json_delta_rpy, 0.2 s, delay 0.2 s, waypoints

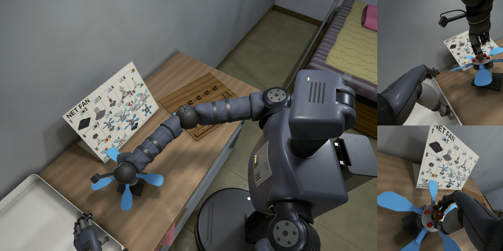R 623 -20 157, 1 -1 -100, 39 -92 1, 26, tips 15 26 124, 24 67 125, 5 67 125, -10 43 56, -22 41 51. L 668 214 151, 17 -54 -82, -67 55 -50, 96, tips 15 12 123, 21 -106 124, 4 -106 125, -12 -107 122, -28 -104 102. Base. Camera 358 361 1088, 2 -57 -82, -99 -11 5

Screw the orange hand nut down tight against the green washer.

{"right": {"position": {"x": -1.8, "y": -1.4, "z": -1.4}, "rotation": {"roll": 0.3, "pitch": 0.5, "yaw": 50.9}, "grip": 0.36, "thumb": {"thumb_x": 0.0, "thumb_y": -3.1, "thumb_z": 0.0}, "index": {"index_x": 0.0, "index_y": 3.6, "index_z": 0.0}, "middle": {"middle_x": 0.5, "middle_y": 5.0, "middle_z": 0.0}, "ring": {"ring_x": 0.1, "ring_y": -1.9, "ring_z": 6.3}, "little": {"little_x": 0.9, "little_y": -2.4, "little_z": 6.7}}, "left": {"position": {"x": 0.3, "y": -1.1, "z": -0.4}, "rotation": {"roll": 0.6, "pitch": 0.3, "yaw": 0.7}}, "base": {"forward": 0.0, "left": -0.1, "turn_left": 0.0}}
